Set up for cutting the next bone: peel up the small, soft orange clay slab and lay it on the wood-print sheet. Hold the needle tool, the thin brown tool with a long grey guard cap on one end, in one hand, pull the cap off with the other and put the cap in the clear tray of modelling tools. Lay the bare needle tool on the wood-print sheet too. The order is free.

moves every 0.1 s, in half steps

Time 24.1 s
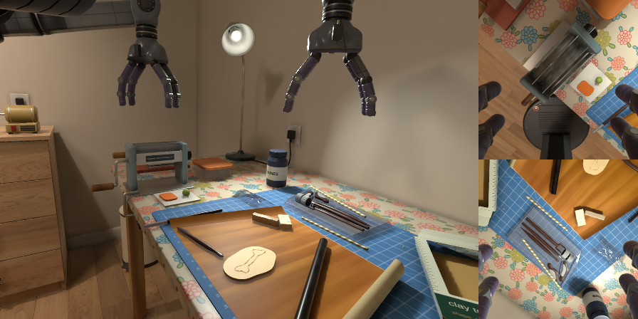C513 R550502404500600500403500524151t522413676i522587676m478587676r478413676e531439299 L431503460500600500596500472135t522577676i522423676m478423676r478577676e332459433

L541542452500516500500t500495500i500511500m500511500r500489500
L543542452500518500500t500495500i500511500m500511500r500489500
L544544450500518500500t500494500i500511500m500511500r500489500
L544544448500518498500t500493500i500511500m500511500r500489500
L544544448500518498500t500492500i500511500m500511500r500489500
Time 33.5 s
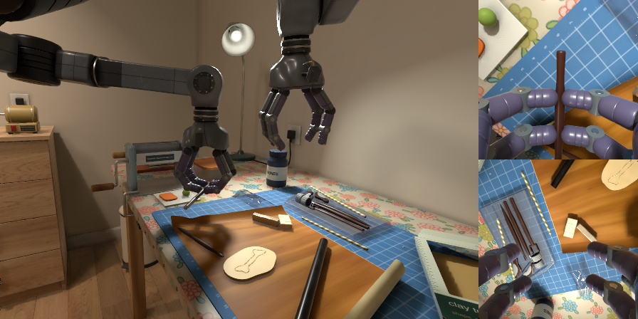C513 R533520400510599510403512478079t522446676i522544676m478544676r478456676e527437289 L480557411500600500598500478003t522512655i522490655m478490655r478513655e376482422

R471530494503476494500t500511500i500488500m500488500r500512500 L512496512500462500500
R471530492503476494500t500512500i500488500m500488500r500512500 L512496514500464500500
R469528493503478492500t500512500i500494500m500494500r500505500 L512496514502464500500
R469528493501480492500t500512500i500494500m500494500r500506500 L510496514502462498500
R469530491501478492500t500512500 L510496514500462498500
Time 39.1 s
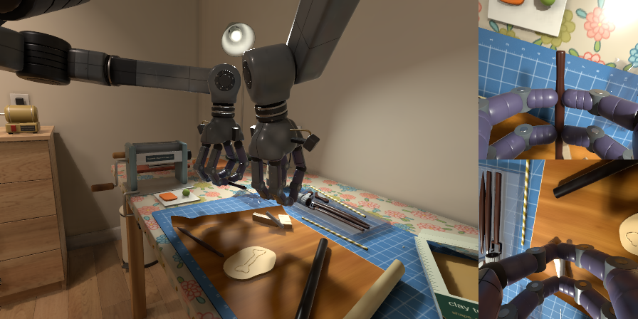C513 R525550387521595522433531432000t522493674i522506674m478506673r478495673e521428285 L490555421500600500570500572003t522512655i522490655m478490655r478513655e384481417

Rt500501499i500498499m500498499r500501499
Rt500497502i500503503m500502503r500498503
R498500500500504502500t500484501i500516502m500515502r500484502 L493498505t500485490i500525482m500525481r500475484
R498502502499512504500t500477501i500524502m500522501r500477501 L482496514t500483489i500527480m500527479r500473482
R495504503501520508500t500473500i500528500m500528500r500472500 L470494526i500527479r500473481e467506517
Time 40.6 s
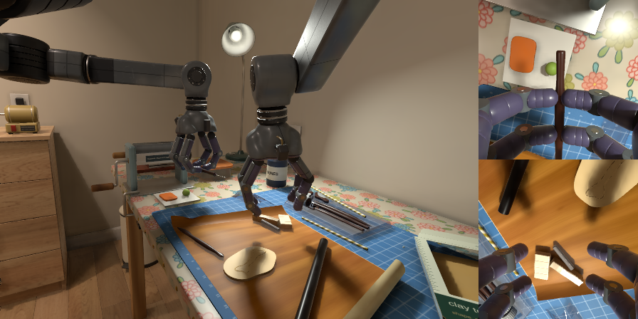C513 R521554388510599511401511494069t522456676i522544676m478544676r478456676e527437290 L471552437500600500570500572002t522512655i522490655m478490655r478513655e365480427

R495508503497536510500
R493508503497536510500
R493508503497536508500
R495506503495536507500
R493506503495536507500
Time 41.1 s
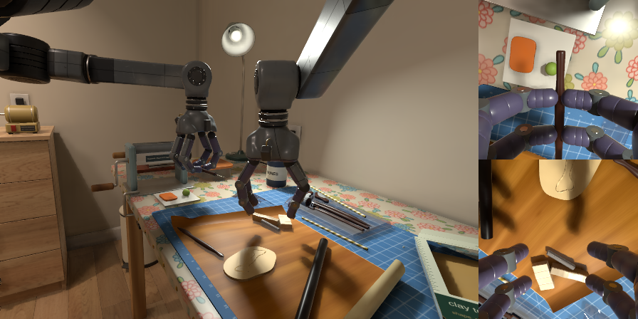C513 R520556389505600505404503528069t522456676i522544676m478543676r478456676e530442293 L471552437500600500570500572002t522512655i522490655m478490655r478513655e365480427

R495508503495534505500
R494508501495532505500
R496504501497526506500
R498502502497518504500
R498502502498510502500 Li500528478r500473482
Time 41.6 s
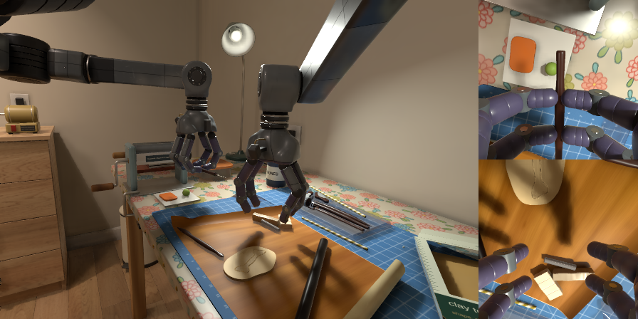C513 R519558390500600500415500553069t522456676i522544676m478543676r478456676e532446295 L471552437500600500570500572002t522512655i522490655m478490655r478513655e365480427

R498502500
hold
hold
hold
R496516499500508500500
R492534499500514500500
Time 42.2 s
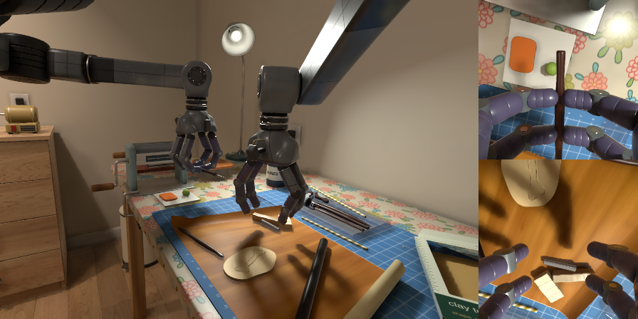C513 R518559389500600500417500556069t522456676i522544676m478543676r478456676e532447295 L471552437500600500570500572002t522512655i522490655m478490655r478513655e365480427

R492542499500512500500
R496538499500508500500
R498530498
R498520498
R500510500
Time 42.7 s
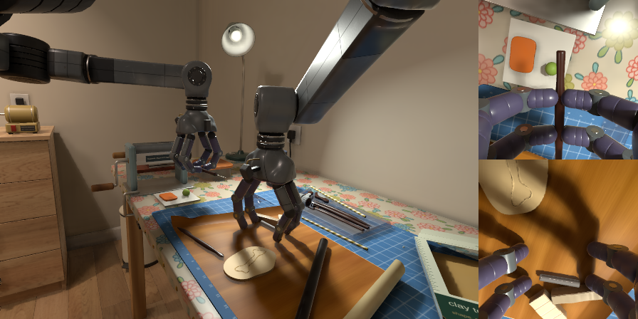C513 R517568389500600500421500562068t522456676i522544676m478543676r478456676e534452298 L471552437500600500570500572002t522512655i522490655m478490655r478513655e365480427

R500506500m500501500
hold
hold
R500502500t500508500i500491500m500492500r500508500
R500500500t500502500i500497500m500498500r500502500
Rt500503499i500494499m500494499r500506499
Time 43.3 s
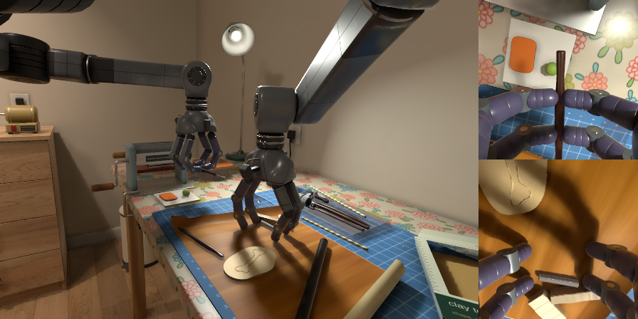C513 R517568389500600500421500562062t522461676i522542676m478539676r478460676e534452297 L471552437500600500570500572002t522512655i522490655m478490655r478513655e365480427

Rt500505500i500495500m500495500r500505500
Rt500504500i500495500
Rt500504500i500495500m500496500r500504500
R500500500t500504500i500495500m500496500r500504500
Ri500495500
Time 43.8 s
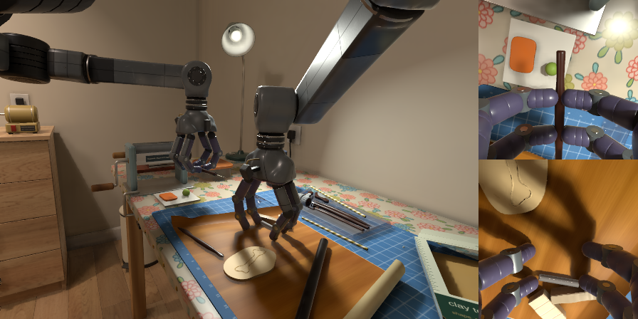C513 R517568389500600500421500562053t522465675i522537676m478535676r478465676e534452298 L471552438500600500569500572002t522512655i522490655m478490655r478513655e365480427

Rt500499500i500499500m500499500r500501500
Rt500502500i500494499m500494499r500505499
Rr500505499
hold
Rt500503500i500496500m500496500r500504500
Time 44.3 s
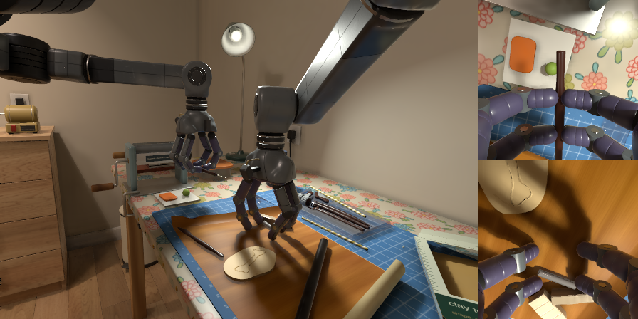C513 R517568389500600500421500561043t522469675i522531675m478529675r478470675e534452298 L471552437500600500570500572002t522512655i522490655m478490655r478513655e366480427

Rt500499501i500501501m500503501r500498501
R495498505502500500500r500497501
R489496508504500503500t500498500
R487496508503500505500 Li500528477
R487498506
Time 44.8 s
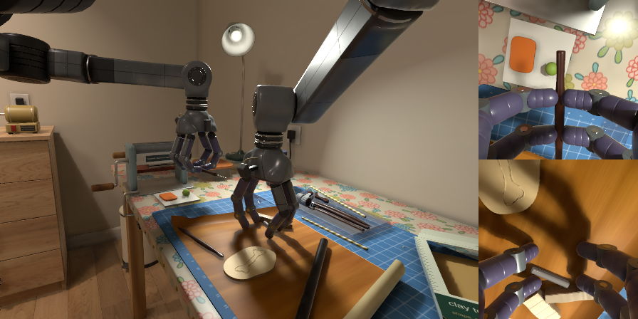C513 R515568391498600502421498561044t522468676i522532676m478531676r478469676e534452297 L471552437500600500570500572002t522512655i522490655m478490655r478513655e366480427

R484498502503500505500
R481498495
R479498491504500503500
R475498490503500505500
R475500494
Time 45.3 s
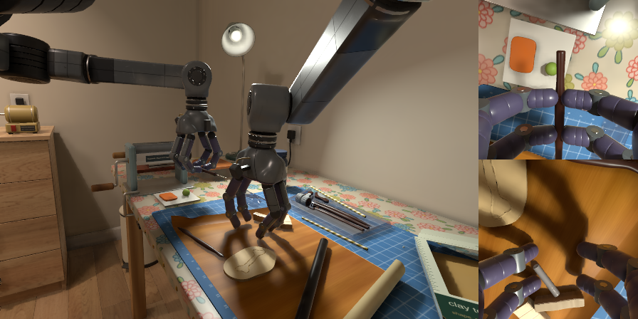C513 R510567390495600504421493561045t522468676i522532676m478532676r478468676e533450297 L471552437500600500570500572002t522512655i522490655m478490655r478513655e365480427

R474500498
R478500501
R482500501
R488500502
hold
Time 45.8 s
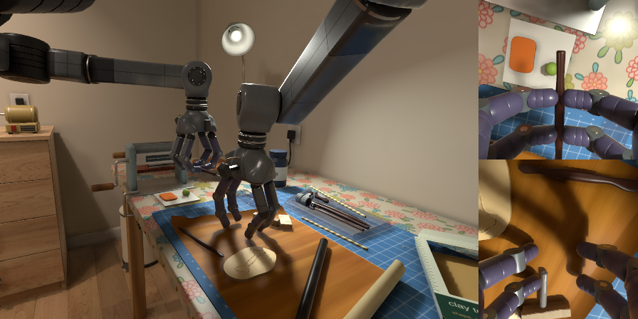C513 R504567390494600504421493561045t522468676i522532676m478532676r478468676e534451297 L471552437500600500570500572002t522512655i522490655m478490655r478513655e366480427

hold
hold
R505480497
R511464494498502498500e492476487
R528464486497508495500
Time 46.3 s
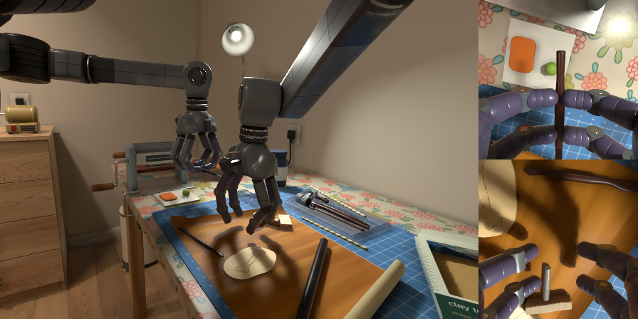C513 R505564389495600504422493562045t522468676i522532676m478532676r478468676e533448296 L471552438500600500570500572002t522512655i522490655m478490655r478513655e366480427

R546474478495514493500
R548484477495514493500
R539492481495510495500
R522498491496506497500
R507500497
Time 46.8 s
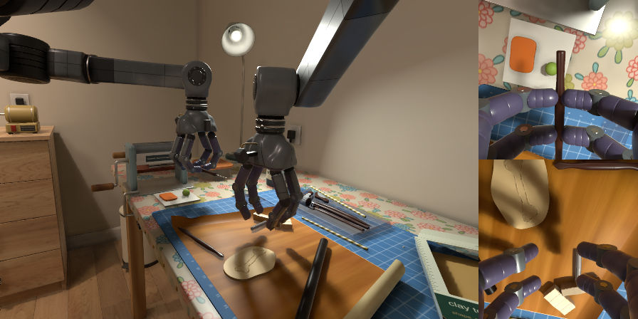C513 R516560384500600500428500570045t522468676i522532676m478532676r478468676e530441293 L471552437500600500570500572002t522512655i522490655m478490655r478513655e365480427

hold
hold
Rt500497501i500503501m500503501r500497501
Rt500485504i500515503m500515503r500484504
Rt500468505i500530504m500536504r500467504 Lt500484490i500528476m500528477r500473483
Rt500459502i500542502m500539502r500457502
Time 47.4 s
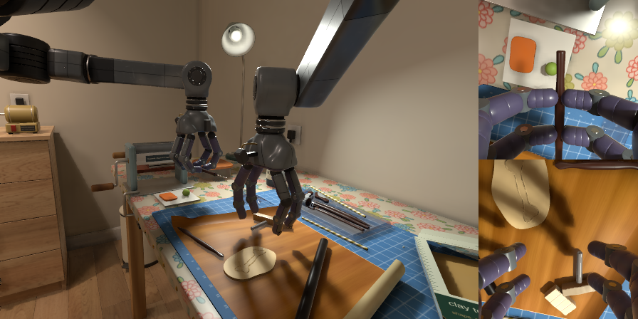C513 R516560384500600500428500570074t522452680i522546680m478547680r478453680e530441293 L471552437500600500570500572002t522512655i522490655m478490655r478513655e365480427

Rt500463497i500534498m500538497r500466498
Rt500477496i500523496m500525496r500479496
Rt500488497i500515496m500515496r500486496
Rt500495498
Rt500499499
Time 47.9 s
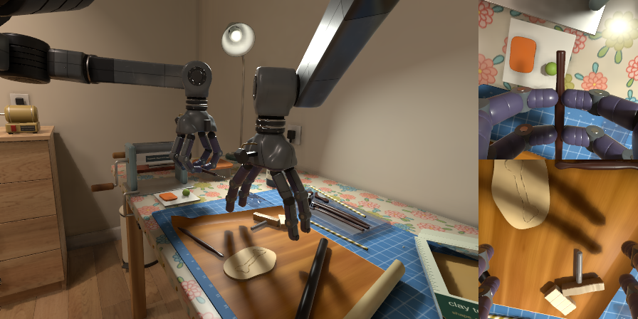C513 R516560384500600500428500570151t522413676i522586677m478587676r478413676e530441293 L471552437500600500570500572002t522512655i522490655m478490655r478513655e365480427

Rt500499499
Rt500498500
Rt500512500i500492500m500491500r500508500
R498502502i500489500m500488500r500512500
R495502503i500490500m500488500
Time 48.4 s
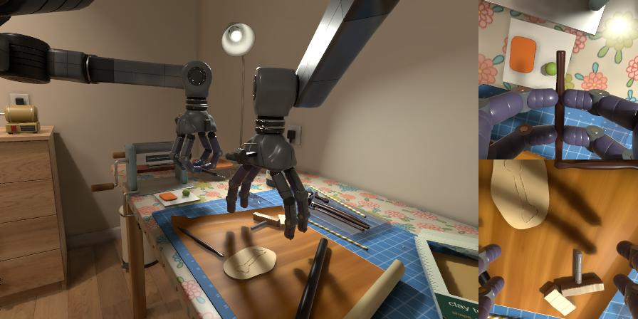C513 R516560384500600500428500570138t522423677i522580677m478580676r478420677e530442293 L471552437500600500570500572002t522512655i522490655m478490655r478513655e365480427

R495504503t500506499i500490499m500489500r500510499
R495504503t500505500i500490500m500488500r500510500
R495504505t500505500i500490500m500488500r500511500
R495504505t500506500i500489500m500489500r500512500
R495504505t500507500i500489500m500488500r500511500
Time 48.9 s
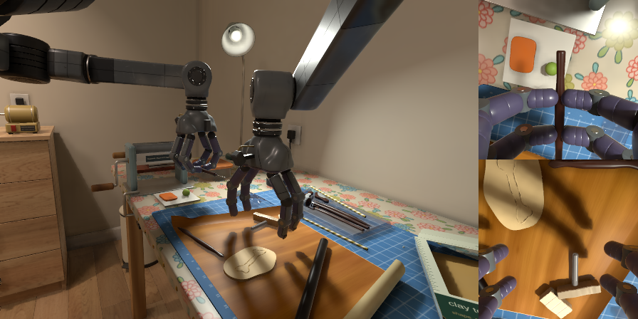C513 R514561386500600500428500570110t522433676i522563676m478561676r478438676e531444294 L471552437500600500570500572002t522512655i522490655m478490655r478513655e365480427

R495504505t500507500i500489500m500488500r500511500
R495506505t500508500i500489500m500488500r500512500
R495506505t500508500i500489500m500488496r500511500
R493506505t500509500i500489495m500488490r500512494
R493506505t500509500i500488489m500488483r500512487
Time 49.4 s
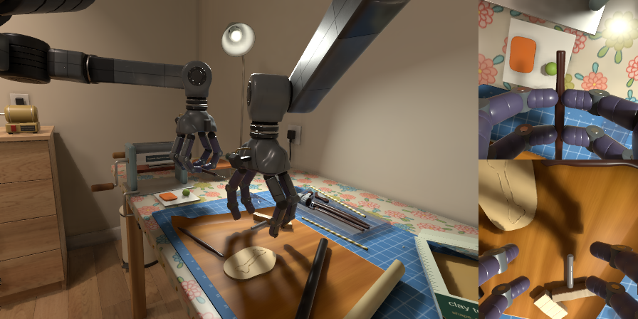C513 R513563387500600500428500570080t522446676i522545674m478540669r478456673e532447295 L471552437500600500570500572002t522512655i522490655m478490655r478513655e365480427

R495506505t500509500i500488483m500489484r500513481
R495504505t500511493i500488484m500490489r500511485
R495504505t500512488i500489490m500489496r500510492
R495504503t500512483i500490496m500494499r500510498
R495504503t500512486i500494499m500495500r500505500
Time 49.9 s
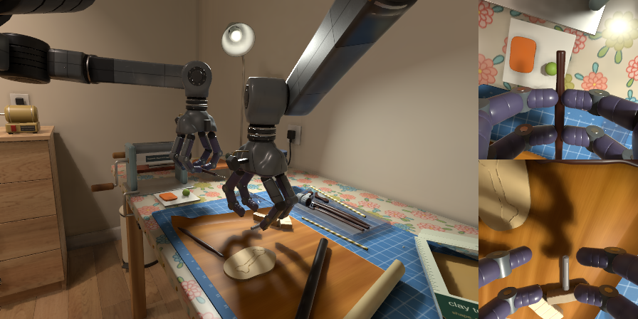C513 R512564389500600500428500570047t522463664i522528656m478526656r478472656e533450297 L471552437500600500570500572002t522512655i522490655m478490655r478513655e365480427

R495504503t500509492i500495500m500496500r500505500
R495504503t500507497i500496500r500503500
Rt500505499
R498502502t500505500
R497502504t500503500
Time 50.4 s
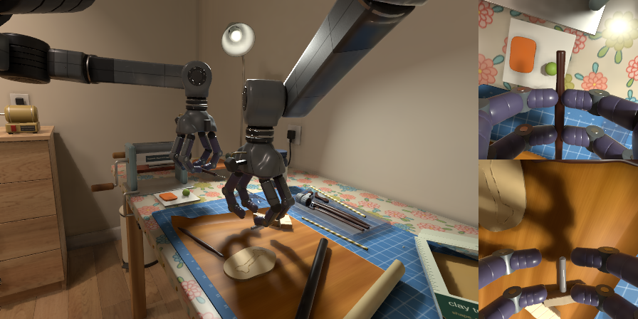C513 R511565389500600500428500570028t522475656i522522656m478522656r478478656e534452297 L471552437500600500570500572002t522512655i522490655m478490655r478513655e365480427

R495502503t500504499i500496498m500496498r500504498
R496502501t500502500i500499500m500499500r500501500
R496502501t500502499i500496499m500496499r500504499
R497502504t500501500i500502501m500502501r500498501
R497502504
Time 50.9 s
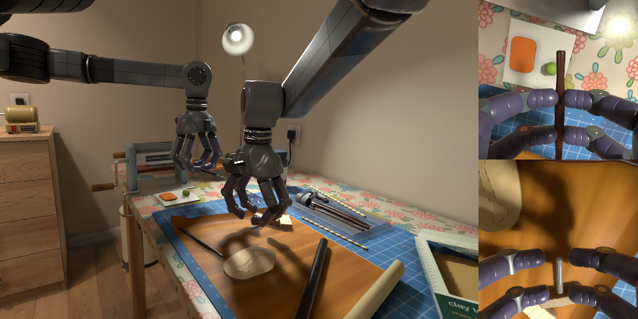C513 R510566390500600500428500570023t522478656i522520655m478520655r478480655e534453298 L471552437500600500570500572002t522512655i522490655m478490655r478513655e365480427

R498502502
hold
Lt500485491i500529475
hold
R500500500
R500508500
R500522500
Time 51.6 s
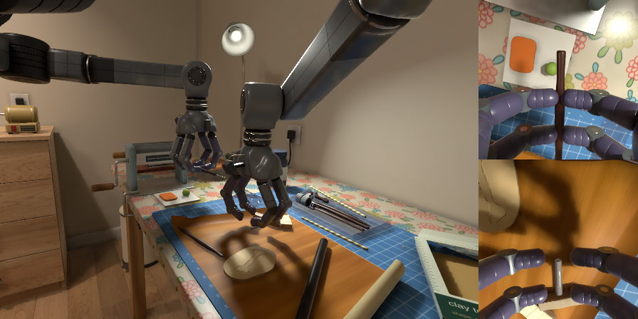C513 R510567390500600500428500570024t522478656i522522656m478522656r478478656e535454298 L471552437500600500570500572002t522512655i522490655m478490655r478513655e365480427

R500528500
R500524500
R500518500
R498516500
R498510500
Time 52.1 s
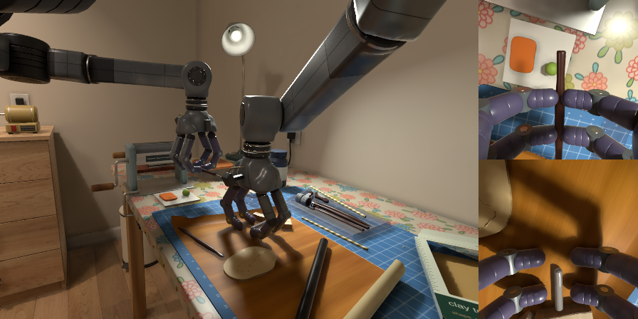C513 R510573390500600500428500570024t522478656i522522656m478522656r478478656e535459299 L471552437500600500570500572002t522512655i522490655m478490655r478513655e365480427

R500504500
hold
hold
Rt500504500i500496500m500496500r500504500
Rt500505500i500495500m500495500r500505500
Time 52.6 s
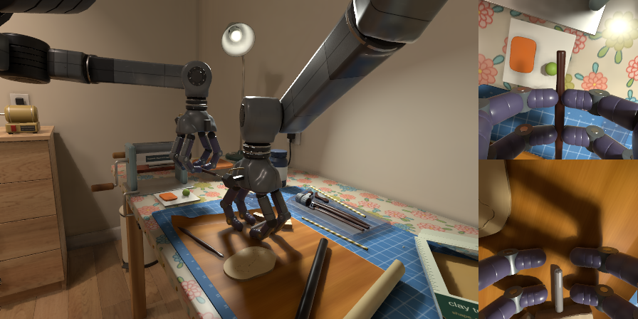C513 R510574390500600500428500570021t522480656i522520656m478521656r478479656e535459299 L471552437500600500570500572002t522512655i522490655m478490655r478513655e365480427

Rt500505500i500495500m500495500r500505500
Rt500503500i500495500m500495500r500505500
Rt500502500i500495500m500495500r500505500
R500502500t500503500i500495500m500495500r500505500
Rt500503500i500495500m500495500r500505500
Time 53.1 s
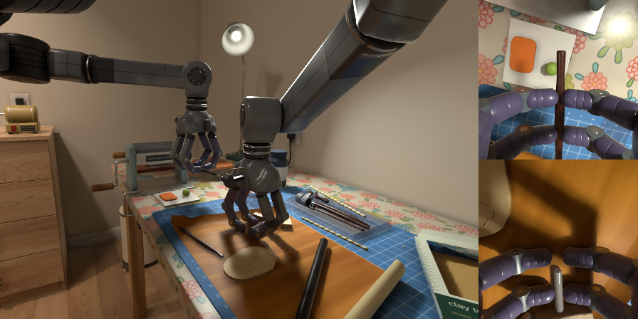C513 R510574390500600500428500570008t522486656i522513656m478513656r478486656e535459299 L471552437500600500570500572002t522512655i522490655m478490655r478513655e365480427

Rt500504500i500495500m500495500r500505500
Rt500504500i500495500m500499500r500501500
Rt500504500i500495500
Rt500504500i500495500m500501499r500499499
Rt500504500i500495500
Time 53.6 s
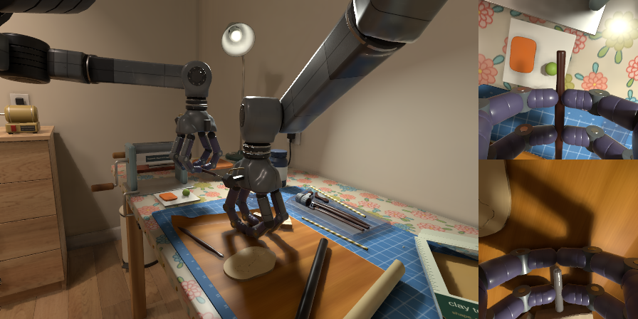C513 R510574390500600500428500570000t522491656i522507656m478512656r478487656e535459299 L471552437500600500570500572002t522512655i522490655m478490655r478513655e365480427

Rt500504500i500495500
Rt500504500
Rt500505499
Rt500505499
hold
Rt500506498
Rt500503497i500495497m500497499r500503499
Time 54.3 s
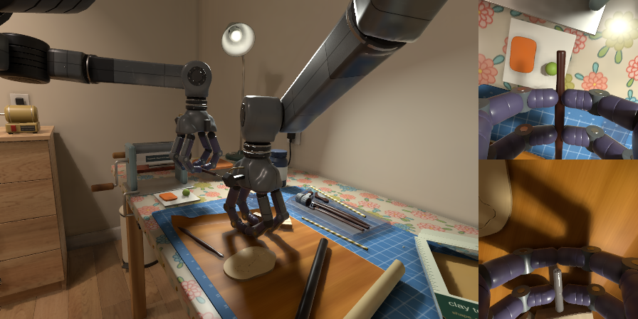C513 R510573390500600500428500570000t522493658i522507658m478513656r478486656e535459299 L471552437500600500570500572002t522512655i522490655m478490655r478513655e366480427

R498504500t500504496i500492495m500494497r500505497
Rt500506495i500489493m500492496r500507496 L500500500
Rt500504497i500492496m500496498r500504498
hold
hold
